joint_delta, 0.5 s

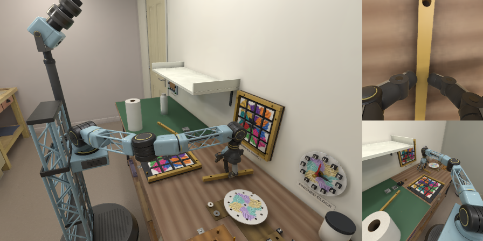R joints 59 81 89 52 -80 94 -87, 809 -483 1007, 1 4 -100, 16 99 4, 15, tips 0 -21 175, 30 111 168, 0 17 177, -30 111 168. Torso joints 526. Base. Camera 213 -1168 1734, 36 84 -42, 92 -39 1

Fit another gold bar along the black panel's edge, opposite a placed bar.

R556464535652526520592486t500506498i500497502m500491497r500497502 B500500500
